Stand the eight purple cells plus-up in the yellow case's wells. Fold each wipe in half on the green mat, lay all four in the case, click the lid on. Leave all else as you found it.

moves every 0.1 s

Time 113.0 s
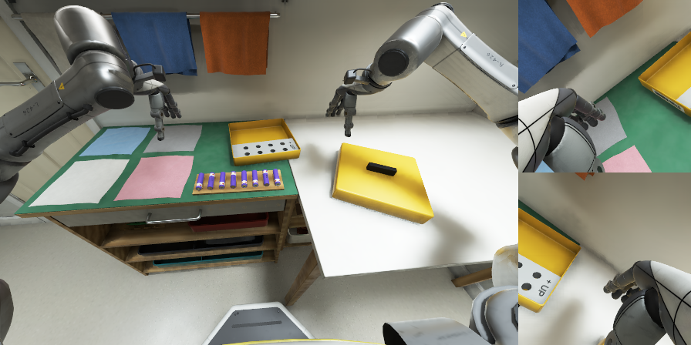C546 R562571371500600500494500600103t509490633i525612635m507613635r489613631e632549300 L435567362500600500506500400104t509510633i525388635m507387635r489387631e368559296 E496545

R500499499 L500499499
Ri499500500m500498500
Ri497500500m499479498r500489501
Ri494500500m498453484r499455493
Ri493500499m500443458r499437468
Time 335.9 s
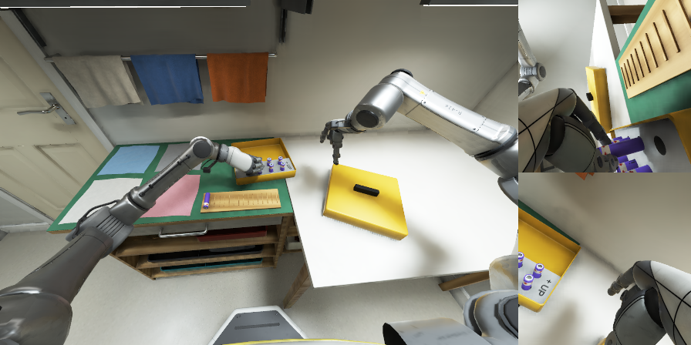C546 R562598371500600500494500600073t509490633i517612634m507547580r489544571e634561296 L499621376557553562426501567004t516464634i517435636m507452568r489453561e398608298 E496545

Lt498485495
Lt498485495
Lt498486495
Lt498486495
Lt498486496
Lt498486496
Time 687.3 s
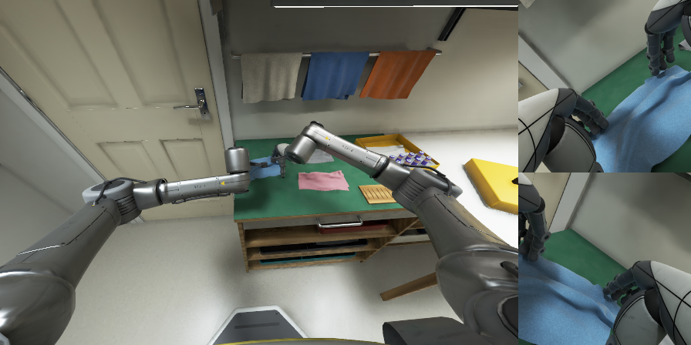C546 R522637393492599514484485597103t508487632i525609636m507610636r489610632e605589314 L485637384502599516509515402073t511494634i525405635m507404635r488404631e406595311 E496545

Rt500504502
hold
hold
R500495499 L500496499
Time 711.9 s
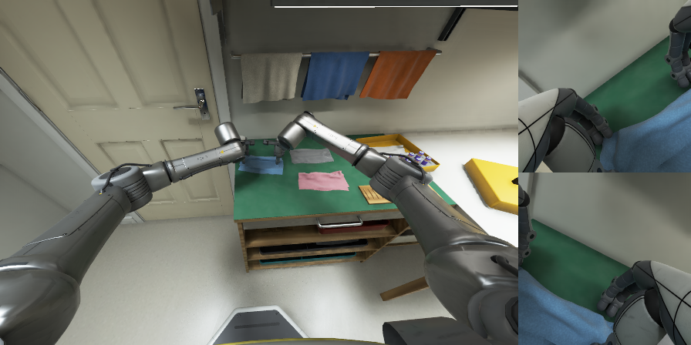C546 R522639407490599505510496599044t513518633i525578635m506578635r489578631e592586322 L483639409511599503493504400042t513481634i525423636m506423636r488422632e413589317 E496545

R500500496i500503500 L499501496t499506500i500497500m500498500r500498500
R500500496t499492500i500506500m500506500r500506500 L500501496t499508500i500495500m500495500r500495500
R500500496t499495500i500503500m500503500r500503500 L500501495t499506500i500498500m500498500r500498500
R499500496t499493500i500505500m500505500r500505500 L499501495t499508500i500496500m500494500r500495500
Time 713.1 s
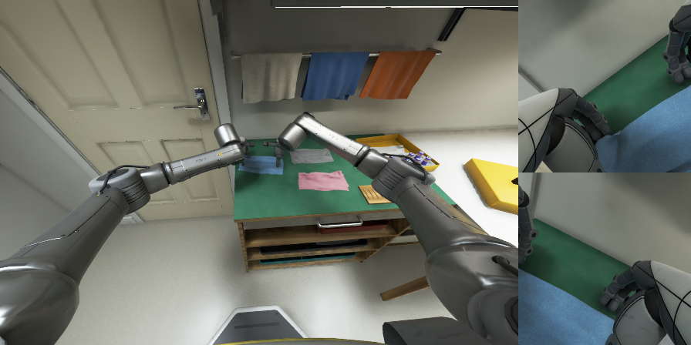C546 R522639405490599505510496599059t512511634i525586635m506587635r489587631e593587322 L483639407510599503493504400045t514480634i525420635m506416635r488417632e412589316 E496545

R500500494i500503500 L500500498502500500500t500491499i500502500m500501500r500501500
R500500494502500500500t500501500i500503500 Lt499500500i500498500
R500500494502500500500t500498499i500502500m500502500r500502500 L499499498t498510501i500493501m500496501r500495500
R500499494502500500500t500498499i500500501m500500501r500499500 L499499498501500499500t499507502i500497501m500501501r500499500
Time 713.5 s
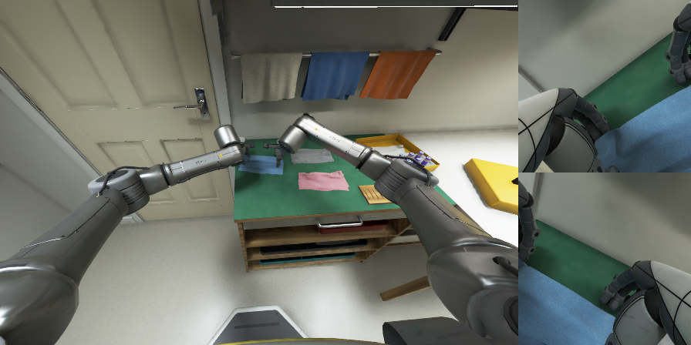C546 R522638403490599508510493599059t513515634i525590635m507590635r489591631e595587320 L483639406511599505493505400047t514478633i525416635m506415635r488415632e411590315 E496545

R500499494502500500500t499494500i500502500m500502500r500502500 L500499498502500499500t498510501i500496500m500498500r500497500
R499499494502500500500t499496501i500499500m500499500r500499500 L500499497t499506501i500501500m500501500r500501500
R499499494502500500500t499494501i500503500m500503500r500503500 L500500497501500500500t498510500i500497500m500497500r500497500
R499499494502500500500t499496500i500501500m500501500r500501500 L500500497501500500500t499506500i501500500m500501500r501500500
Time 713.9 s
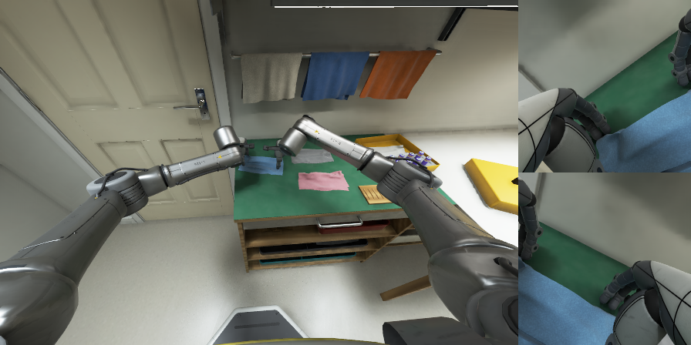C546 R522638401490599510510491599064t512511634i525591636m507591635r489592631e596588320 L483638406511599506493507401053t513484634i525415636m506414635r488414632e410590315 E496545

R500499494502500499500t499493500i500503500m500503500r500503500 L500500498502500500500t499509500i500497500m500497500r500497500
R500499494i500501500 L500500498t499506500i500499500m500499500r500499500
R500499494502500500500t499494499i500503500m500503500r500503500 L499500497t499509499i500496500m500496500r500496500
R500499494502500500500t499495499 L499500497501500500500t499506499i500499500m500499500r500499500
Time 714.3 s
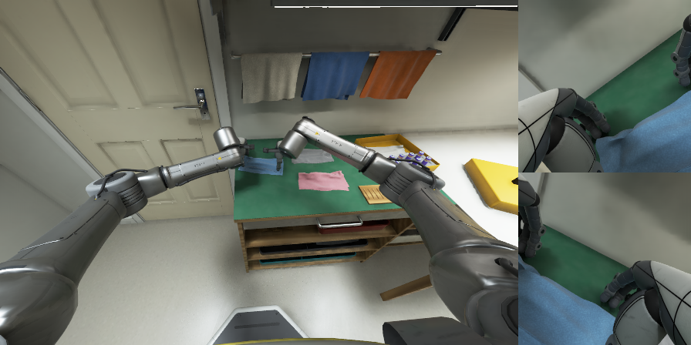C546 R522638399490599513510488599071t511506634i525594636m507594635r489595631e598588319 L483638405511599508493509401062t512490634i525412636m506412635r489411632e410591314 E496545

R500499494502500500500t499495499i500502500m500502500r500502500 Lt499508499i500496500m500496500r500496500
R500499494 L500499498502500500500t499508500i500495500m500495500r500495500
R500499495501500500500
hold
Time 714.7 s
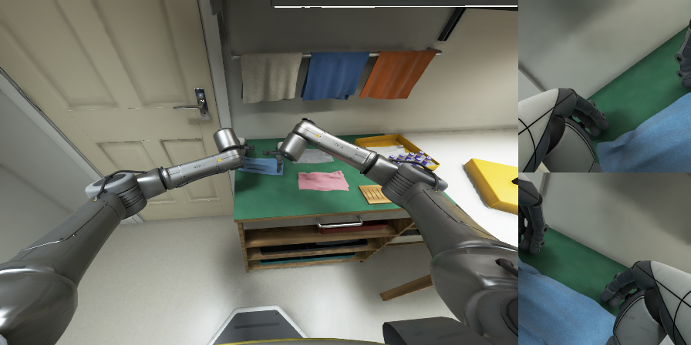C546 R522637398491599514510487599075t511504633i525595636m507595635r489596631e599588318 L483638405511599510493510401073t511496634i525407636m506407635r489406632e409592314 E496545

Rt500499500
Lt500501500
Rt500500501
R499497499 L499498498t500499500
R500494499t500501501 L499496498t500499500e500495503
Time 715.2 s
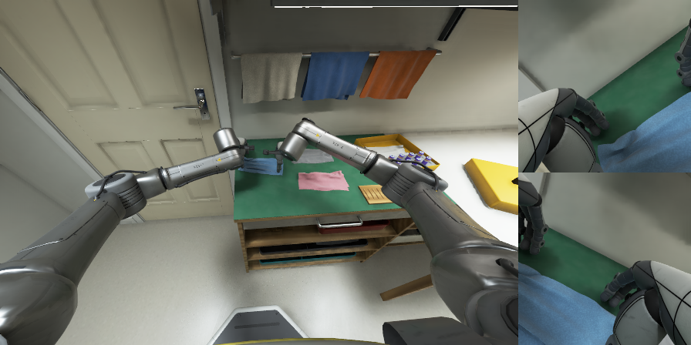C546 R522637397491599514510487599075t511504634i525595636m507595635r489596631e599588318 L482638405511599509493510401073t511496634i525407636m506407635r489406632e409592314 E496545

R500491500t500501500 L500493499t500498500
R499489500t500498500m500499500r500499500 L500491499t500497500
R499490501t500501500i500499500 L500491500t500497500
R499492502t500503500i500498500m500498500r500498500 L500492501m500501500
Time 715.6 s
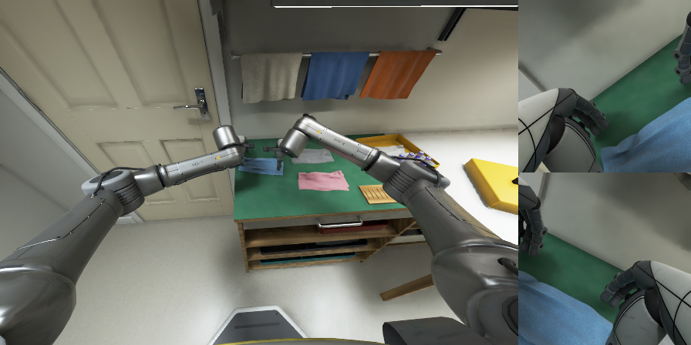C546 R522633398490599514510487599074t511504634i525595636m507595635r489595631e599586319 L483635405511599510493511401070t511493634i525407636m506407635r489406632e408589314 E496545

R500495505t500502500i500496500m500496500r500497500 L501493502t501496500i500502500m500503500r500503500
R500498507501500499500t500503500r500496500 L502495504501500500500t500494500i500503500m500502500r500505500
R500499509i500496500m500496500r500495500 L502497506t500499500i499500500r500500499
R499499509501501500500t501503500i500496500m500496500e491504503 L502498506502501500500t500498500i500502500m500503500r500501500
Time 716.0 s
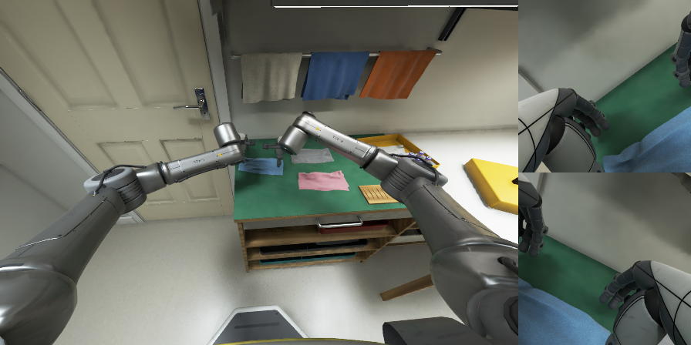C546 R522633402491599515510486599066t511507634i525590636m507590635r489590631e598585320 L483633407511599511493511401064t512489634i525408636m506409635r489408631e410588315 E496545

R499499509t501506500i500496500m500495500r500496500 L503499506t501495500i500505500m500505500r500504500
R500500508t501508500i500496500m500496500r500496500 L503499506502500500500i500505500m500505500
R500499508t500499500i500499500m500499500r500495500 L503499506502500499500t501495500i500505500m500505500r500505500
R499499508501501500500t500508499i500493499m500496499r500494500 L502499506t500499500i500501500m500501500r500505500
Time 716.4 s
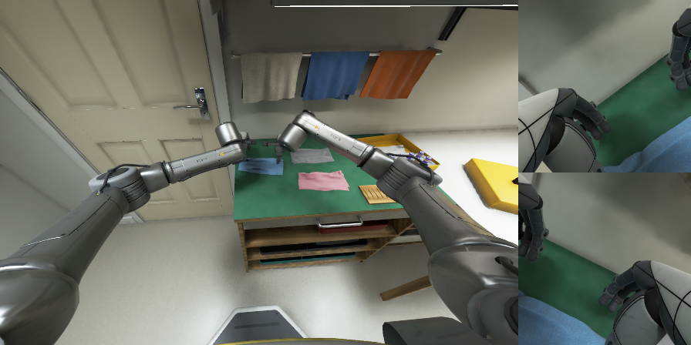C546 R522633405491598515511486598057t512512634i525586636m507586635r489585631e596586320 L485633410512598513492514401052t513484634i525415636m506415635r489414631e412588316 E496545

R499499508t500501500i500498500m500498500r500499500 L502499506502501500500t501489499i500506499m500503499r500505500
R499499508t501504500i500496500m500495500r500498500 L502499506t500499500i500502500m500502500r500501500
R500500506t501504500 L502499504t500498500i500504500m500504500r500502500
Rm500498500 Lt500493500i500505500
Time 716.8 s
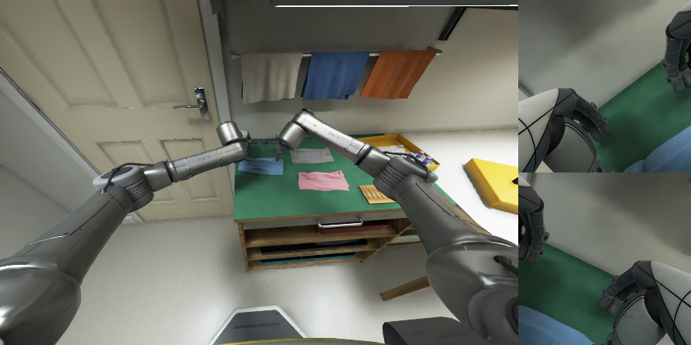C546 R522633409491598516512485598046t513518634i525581636m507581635r489582631e594585322 L486633413512598514491515402045t514480634i525419635m506418635r489418631e414588317 E496545

Rt500507499i500495499m500498499 Lt500501500i500501500m501500500r500501500
Rt500500499i500499500m500500501 L499499498t500501500m500500501
Rt500500501i500501500m500501500 Li500499500m500501500
Rt500499500m500501500 Lm500501500
R500499498 L499500498
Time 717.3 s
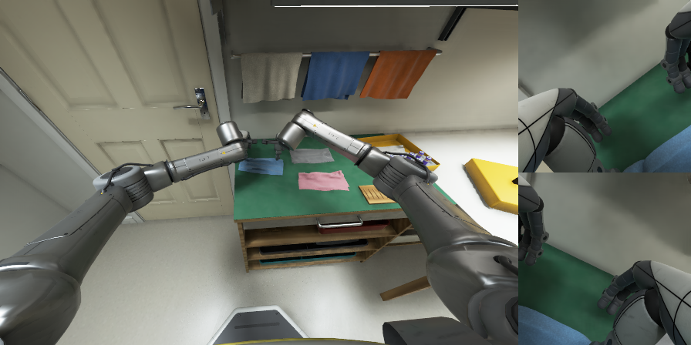C546 R522633409491598516512485598044t514520634i525580635m507581635r489582631e594585322 L486633413512598514491515402043t514479634i525420635m507419635r489418631e414588317 E496545

R499502495501500500500 L499502495501500500500
R499504492 L499504491
R498506490502500500500 L499506490501500500500
R499506491 L499506491501500499500
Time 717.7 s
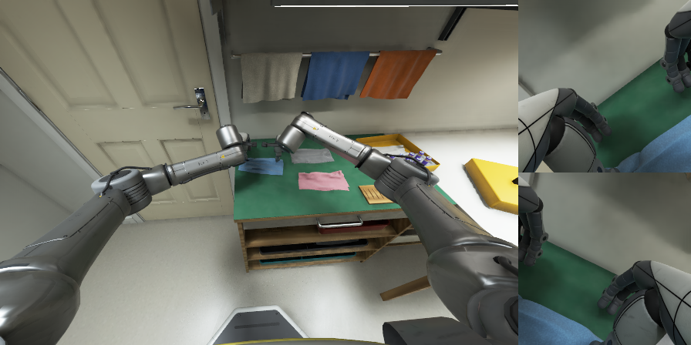C546 R522635407491598517512484598043t514521634i525580635m507581635r489582631e595587321 L485635410511598515491516402043t514479634i525420635m507419635r489418631e412591315 E496545

R499505494 L499505495
R500503498 L499504498501500500500
R499503499 L499504499
R500503498 L500503498
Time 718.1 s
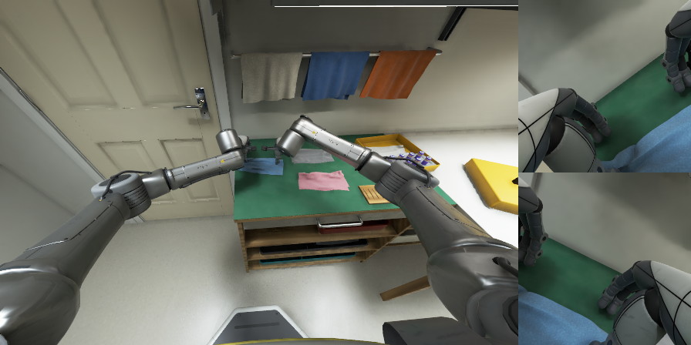C546 R521637405491598518512483598043t514521634i525580635m507581635r489582631e595588320 L485637409512598516491517402043t514479634i525420635m507419635r489418631e412593314 E496545

R499501496 L500501496
R499499494 L499500493
R499499493501500499500t500500501 L499500492
R499499492 L499499492501500500500t500502501
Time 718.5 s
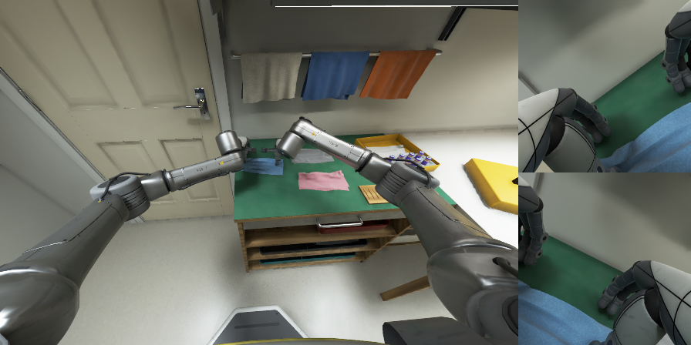C546 R521637404492598519512482598043t514521634i525580635m507581635r489582631e596588319 L485638407512598516491518402041t514477633i525420635m507419635r489418631e411594313 E496545

R499499492 L499499493t499503501
R499499493t500498500 L499500493
R499500493501500500500 L499500493t499503501e497500499
R499500493 L499500492501500500500t499504500e496499499
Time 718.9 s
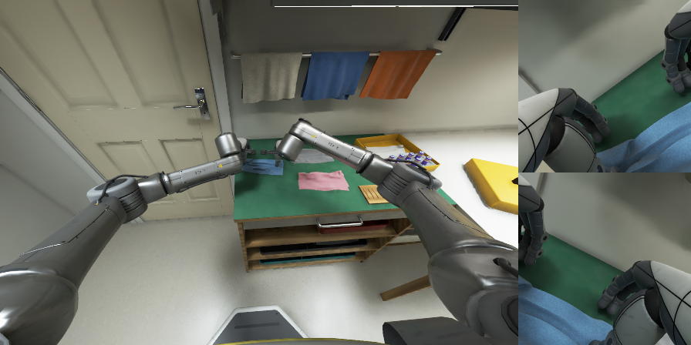C546 R521637401492598519512482598042t514522634i525580635m507581635r489582631e597589319 L485637405512598517491518402041t514477634i525420635m507419635r489418631e409594312 E496545

R499499492 L499500492e497502498
R499499492t499497500 L499500492t499504500e498504497
R499499493501500500500 L499500493e498503497
R499499493t499497500 L499500493501500500500t499505501e497502497
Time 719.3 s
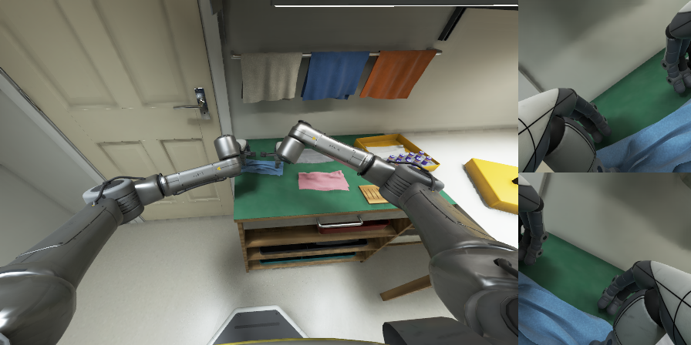C546 R521637398492598520512481597043t514521634i525580635m507581635r489582631e598589318 L485637402512598518491519402042t514478634i525420635m507419635r489418631e407595311 E496545

R499499493t500498501 L499500492
R499499492 L499500492
R499500493501500500500 L499501493
R499499494 L499500494
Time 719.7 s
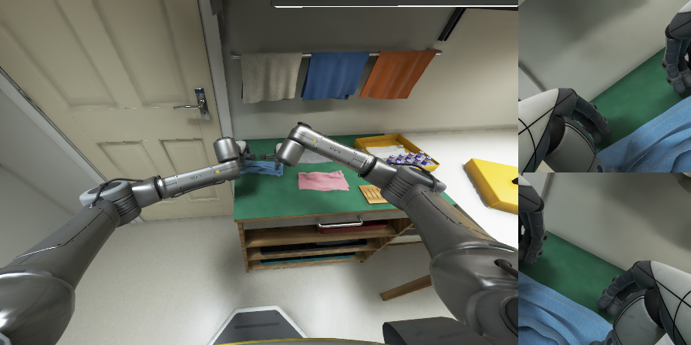C546 R520637396492597521512480597043t514521634i525580635m507581635r489582631e599590317 L484637400512597519491520402043t514479635i525420635m507419635r489418631e405596310 E496545

R499496496499500500500 L499497496t499504500
R500493499498500500500 L500494498499500500500
R500491501498500500500 L500491500498500500500
R500492502497500500500t500501499 L500491502497500500500t500498500
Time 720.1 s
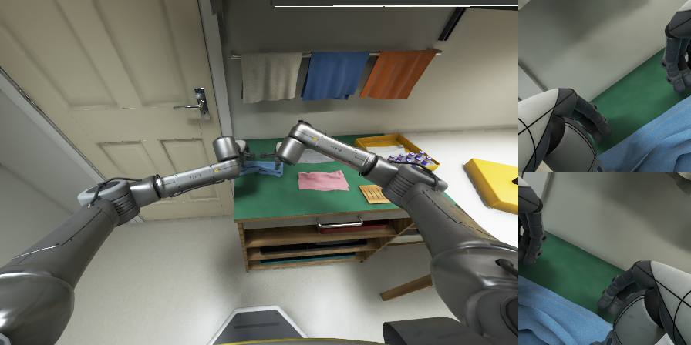C546 R520635395492598519512482598045t513519635i525580635m507581635r489582631e599588318 L484636399512598517492519402046t513482635i525420635m507419635r489418631e405594310 E496545

R500494505495500500500e494498504 L500494505495500500500
R500497507494500501500 L501497507494500501500
R501499508493500501500 L501499508493500501500t500498499
R501499507494500501500 L501498507494500500500
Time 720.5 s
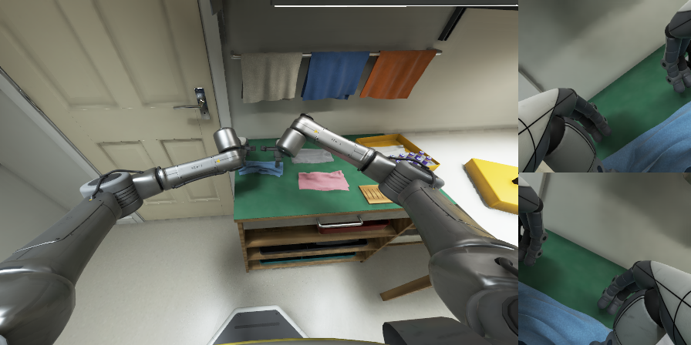C546 R521634398491599511512490599044t514521634i525581635m507581635r489582631e597587319 L484635402511599509491510401044t514480634i525420635m507419635r489418631e408590314 E496545

L500498503496500500500
hold
R500498498500500500500
hold
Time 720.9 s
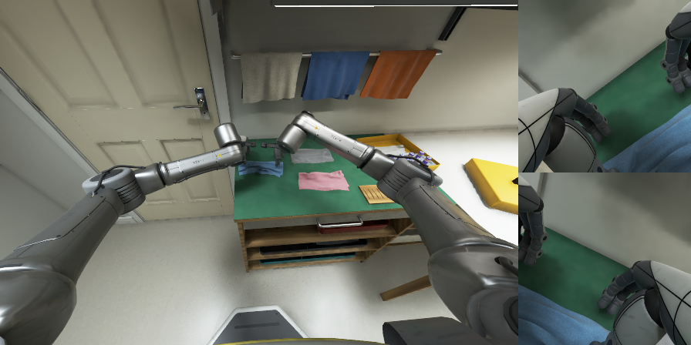C546 R521634399490599508512493599044t514521634i525581635m507581635r489582631e596586320 L485634402511599506491507401043t514479634i525420635m507419635r489418631e409589315 E496545

hold
R500503502499497500500 L500503499499497500500
R500507503498494500500 L500507498498495500500
R500508502 L500509497498496500500
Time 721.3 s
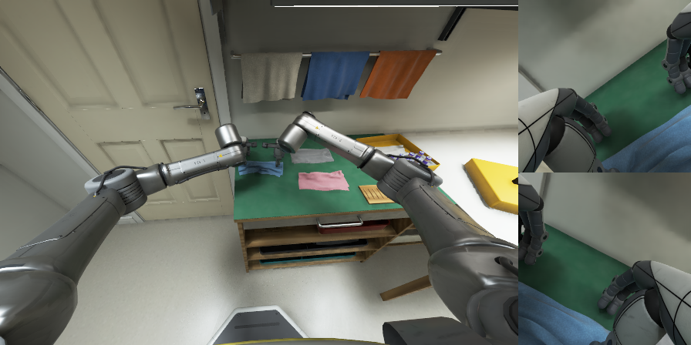C546 R521636400490599506508495600044t514521634i525581635m507581635r489582631e596586320 L485636402511599505495505400043t514479634i525420635m507419635r489418631e410589315 E496545

R500507500 L500508498
R500505499 L500505499
R500503499500500500500t500501500i500499500m500499500r500498500 L499503499t500499500i500501500m500502500r500502500
R499501498t500503500r500496500 L499501498501500500500t500498500m500501500r500505500
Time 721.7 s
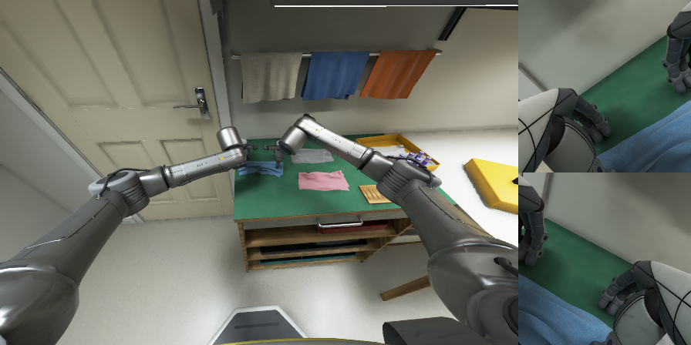C546 R521638400490599505507496600043t514521634i525580635m507581635r489581631e596587320 L485639402511599504496504400043t514479634i525420635m507420635r489419631e411591315 E496545

R499500497t501511498i499494499m500497499r500494500 L499500497t501490499i500506499m500503499r500506500
R500500496501500500500t500502500i500498500m500498500r500498500 L499500496501500500500t500499500i500502500m500503500r500502500
R500500496t500502501i500496501m500496501r500498500 L499500496t500497500i500504500m500504500r500502500
R500499496501500500500r500498500 L499500496501500500500t500498500i500501500m500501500r500503500
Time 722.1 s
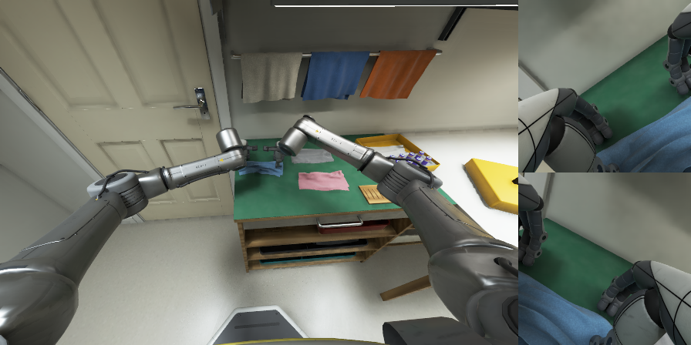C546 R521639399490599506507495600034t515527633i525577635m506578635r489577631e597588319 L484639401511599505496505400033t515473633i525424635m507424635r489424631e410592314 E496545

R500500496t500502501i500496500m500495500r500496500 L500500496t501488498i499507499m500503499r500504500
R500500496501500500500t500502499i500496499m500498499r500495500 L500500496501500500500t500501501i500501500m500503500
R500500496t501510498i500491498m500496499r500493500 L500500496t500501502i500502501m500504501r500503500
R500500496501500500500t500500501i500497500m500497500r500498500 L499499496501500500500t500502502i501502501m500504501
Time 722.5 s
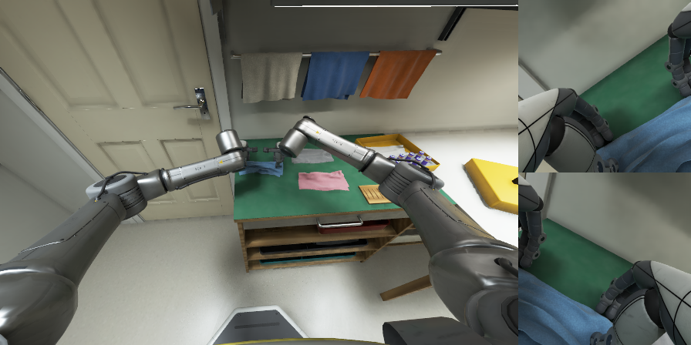C546 R521639398490599507507494600023t516532633i525570635m506573635r489570631e597588319 L484639400511599506496507400024t516468633i525427635m507427635r489428631e409592313 E496545

R500499496t500501500i500499500m500499500r500498500 L499500496501500500500t500499501i500504500m500505500r500504500
R500499496501500500500t501513496i499492498m500495499r500497500 L499501496t500497499m500502499r500505500
R500500497t502526490i498484495m500491497r500496500 L499501496501500500500t501484495i499510497m500506498r500506500
R500500497501500500500t502527489i498484494m500491497r500497500 L499501496t503474490i498516495m499508497
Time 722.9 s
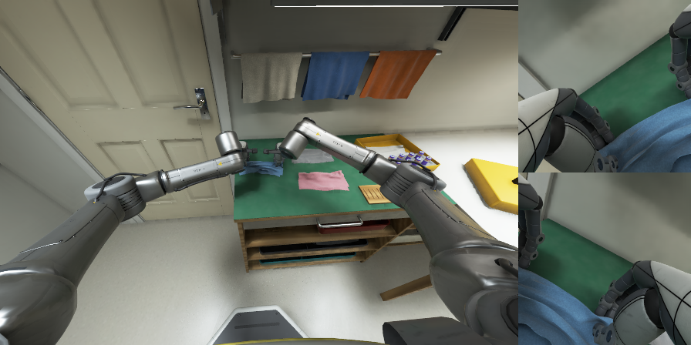C546 R521639397490599508507493600001t518546630i524561633m506567634r489567631e598588318 L484639399511599507496508400012t517461632i524433635m507432635r489434632e408593313 E496545

R499499496t501517492i499489496m500493498r500497500 L499500496501500500500t503474488i498516494m499509497e499499500
R499499496501500500500t501517492i499488495r500497500 L499499496501500500500t501482492i499512496m500507498r500502500
R500499496t501518492i499486495m500494499r500497500 L499499496t501482492r500502500
R500500496501500499500t501518492r500497500 L500500496501500500500t501481491i498513495m500503499r500503500
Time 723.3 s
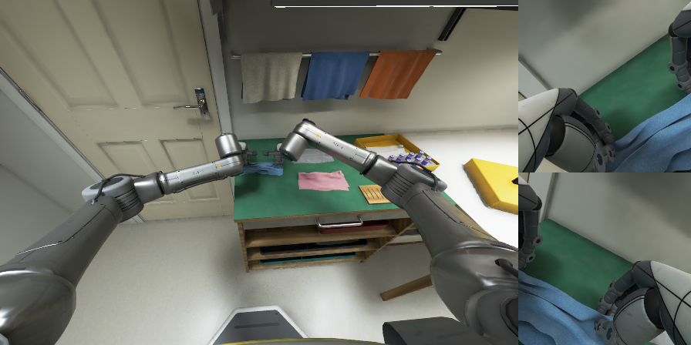C546 R521639395490599509507492599000t519548629i525562634m507563633r489563631e599589318 L484639398511599508496509400000t519451630i525438634m506440632r489437632e407593312 E496545

R500500496t501519492i497484495m499493498r500497500 L500500497t501480490i498515494m500505498r500504500
R499500496501500500500t501519491i497484494m499492497r500497500 L499500497501500500500t502480490i498516494m500505499
R500499497t501520490i497483493r500497500 L499499496t502480490
R500499497501500500500t502521490i497482493m500492497 Lt502479490m499505498r500502500
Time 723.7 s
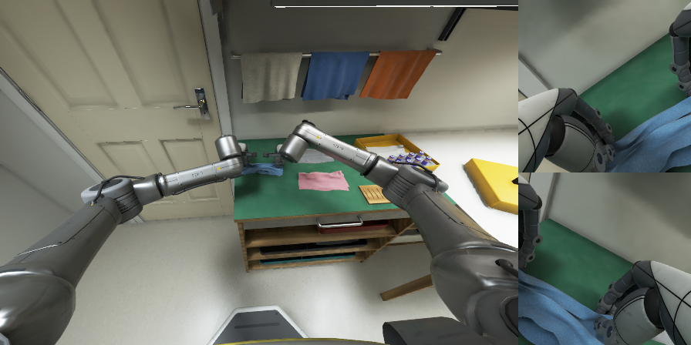C546 R521639394490599510507490599000t519548630i525562635m506562634r489559632e600589317 L484639397511599510496510401000t519451630i525438634m507441633r489440632e406594311 E496545

Rt502521490 Lt502478490i497516494m499506498
Rt502521489r500499500 Lt502478490
Rt502522489i499481492r500498500 Lt502478489i497518493m500507498r500502500
Rt502522489 Lt502477488
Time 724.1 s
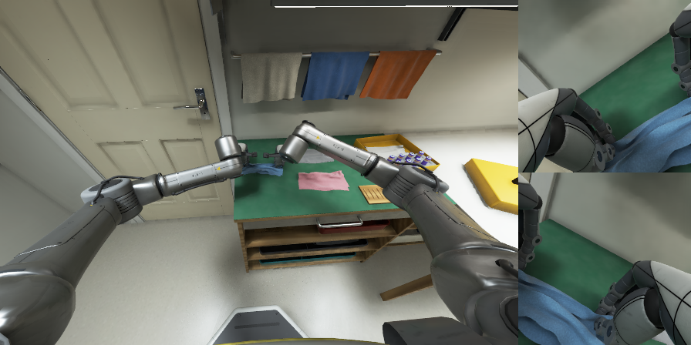C546 R521639394490599511507490599000t518548631i524561635m506560634r489557632e600589317 L484639397511599510496510401000t519451631i525438635m506441634r489442632e406594311 E496545

Rt502522489m500493497 Lt502477488i496519493m500507497r500502500
Rt502522489m500492497 Lt502477488m500508497
Rt502522489 Lt502477488
Rt502522489 Lt502476488i497520492r500501500
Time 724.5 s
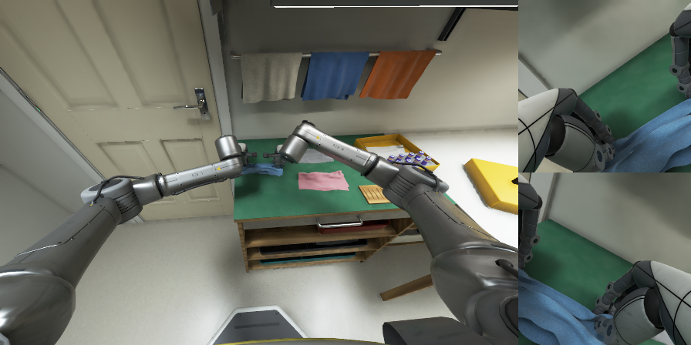C546 R521639394490599511507490599000t519549631i527560635m506561634r489556631e600589317 L484639397510599510496510401000t519450631i524438636m506442634r489444632e406594311 E496545

Rt502522489i494482492r500499500 Lt502476487i498520491m499508496
Rt502522489 Lt502476487m499509496r500502500
Rt501518491i495484493m500493497 Lt502476487
Rt501515494i497485495m500494498 Lt502476488
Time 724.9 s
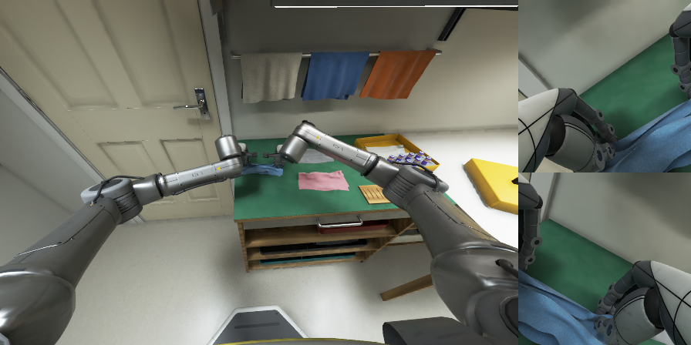C546 R521639394490599511507490599000t519549631i524561635m506560634r489555631e600589317 L484639397511599510496510401000t519450631i528440635m506442634r489446632e406594311 E496545

Rt501518491i498483493m500493497 Lt502476488i493518492
Rt502521490i498482492 Lt502476488
Rt502522490i497482492m499492497r500499500 Lt502476487
Rt502522490 Lt502476487i496521491
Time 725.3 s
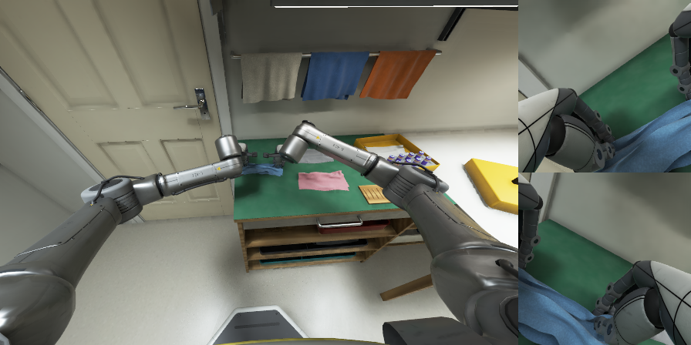C546 R521639394490599511507490599000t519549631i527559635m506560635r489555631e600589317 L484639397510599510496510401000t519449632i524437636m505442634r489446632e406594312 E496545

R500499500t502523488i494482492 L499500499t502476487
R500498500t502524488i494481492m500491496 L499499499t502476487i498522490
R500497499t502524487i496480491 L499497499t502476487
R500495499t502524487 L499496499t502476487i501523490
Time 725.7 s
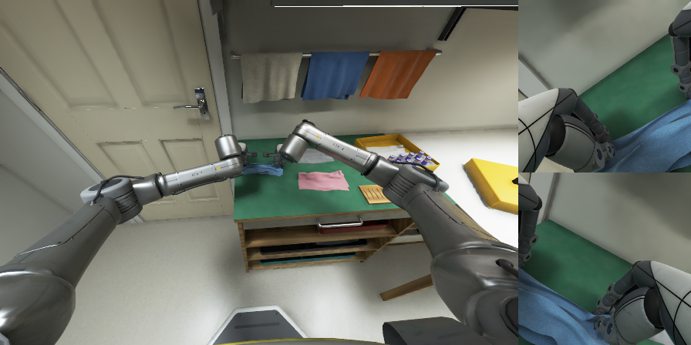C546 R521639394490599511507490599000t519550631i530558635m506559634r489555631e600589317 L484639397511599510496510401000t519449631i521436636m505442634r489446632e406594311 E496545

R500493499500501500500t502524487m500491496r500499500 L499493499t502477487
R500490499t501518492i491487495m500493497 L500491499t502477487
R499488498t500510496i492492497m500495498 L500488499t502477487i494520491
R500486499t500507498i493492497m500496499 L500487499t502477487
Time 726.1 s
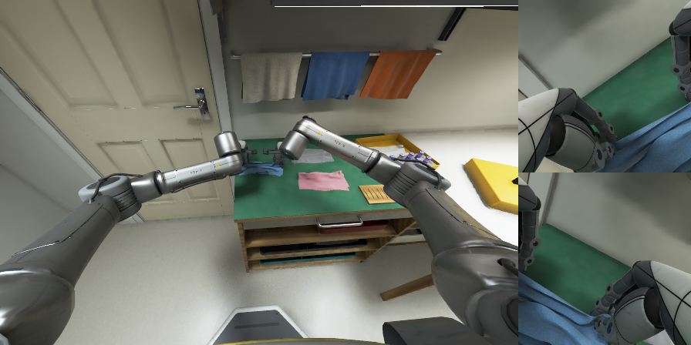C546 R521635394490599511508490599000t519549632i527559636m506559635r489554631e600587318 L484635397511599510496510401000t519449631i528439636m505443634r489446632e406593312 E496545

R500483500500499500500t500508497i495490496r500499500 L499483498t502477487
R500478501500498500500t500508497e500493503 L499478498500499500500t502477488
R500474500500497500500t500509497 L500474497500498500500t502477488
R500473501500497500500t500509497 L500473497500497500500t502477488e500486506
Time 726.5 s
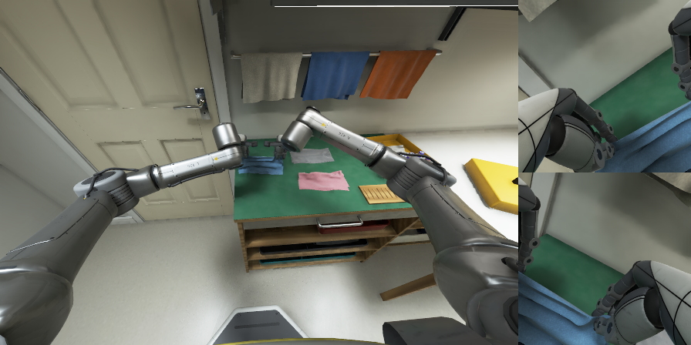C546 R521626395490599511505490599000t518548632i526560636m506559635r489553631e601584319 L484626396511599510498510401000t519448631i527439636m505443634r489446632e405589313 E496545

R500473501500497500500t500509497 L500473497500497500500t502477488e501486506
R501474502500497500500t500509496m500496498 L501473498500497500500t502477488e503486507
R503474502500496500500t500509496 L503473498500497500500t502477487e505488507
R505474504500496500500t500509497 L505473499500496500500t502477487e508488508
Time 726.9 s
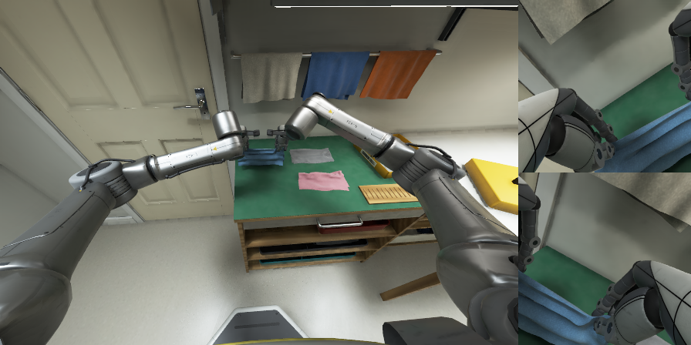C546 R522615396490599510500490599000t518548632i526560636m506559635r489553631e602578320 L485615396510599511503510401000t519448631i527438636m505443634r489446632e406583316 E496545

R506476504500497500500t500509497 L506476499500496500500t502477488e509488508
R506480503500497500500t500509496 L506480499500497500500t502477488
R504486502t500509496 L504486499t502477488
R501493500t500509496 L502492499500499500500t502477487
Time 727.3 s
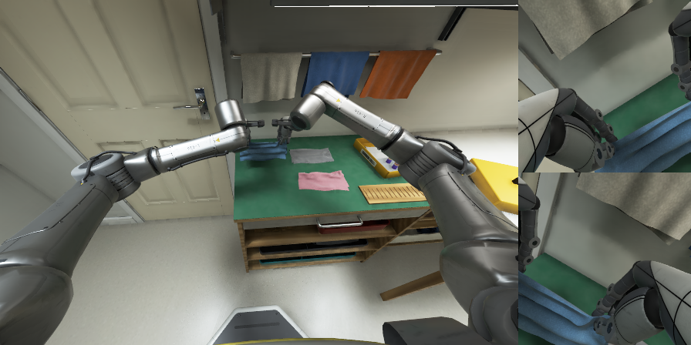C546 R524608398489599510496490599000t518548632i526560636m506559635r489553631e604573320 L487609396510599511507510401000t519448631i527438636m505442634r489446632e408579318 E496545

Rt500509497 Lt502477487
Rt500509497 Lt502477487
Rt500509497 Lt502477488
Rt500509496 Lt502477488
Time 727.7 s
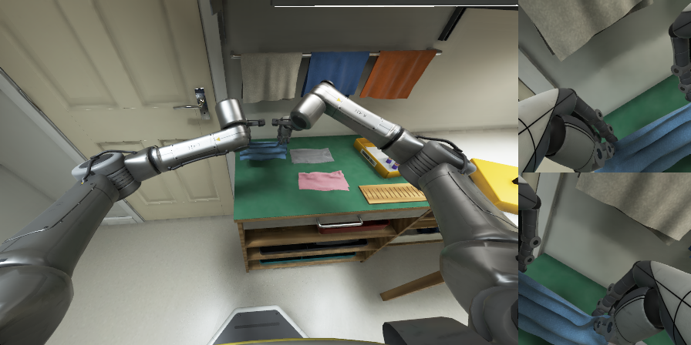C546 R524608397489599510496490599000t518548632i526560636m506559635r489553631e604573320 L487608396510599511507510401000t519448631i527438636m505442634r489446632e408579318 E496545

Rt500509496 Lt502477487
Rt500509496 Lt502477487
Rt500509497 Lt502477487
Rt500509497 Lt502477488
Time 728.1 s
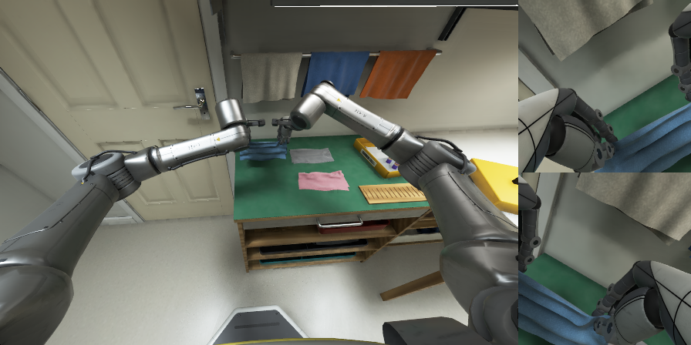C546 R524608397489599510496490599000t518548632i526560636m506559635r489553631e604573320 L487608396510599511507510401000t519448631i527438636m505442634r489446632e408579318 E496545

Rt500509497 Lt502477488
R501498499t500509496 L501499499t502477487
R506496500t500509496 L505497499t502477487
R511494500t500509496 L511495500t502477487
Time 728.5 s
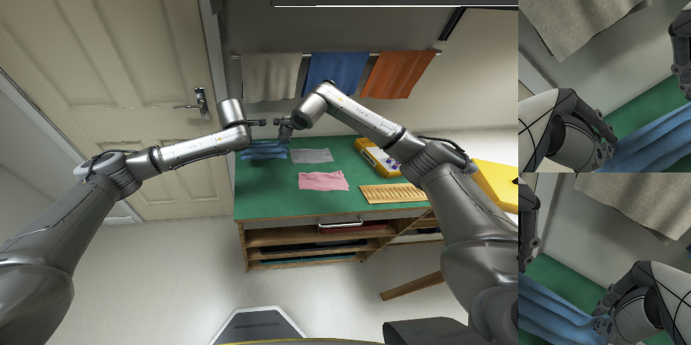C546 R526608398489599510496490599000t518548632i526560636m506559635r489553631e605573320 L488608396510599511507510401000t519448631i527438636m505442634r489446632e409579319 E496545

R518493501t500509497 L518492501t502477488
R524491501t500509497 L523491501t502477488
R528490502500499500500t500509497 L527489502t502477487
R530488502t500509496 L530488502t502477487
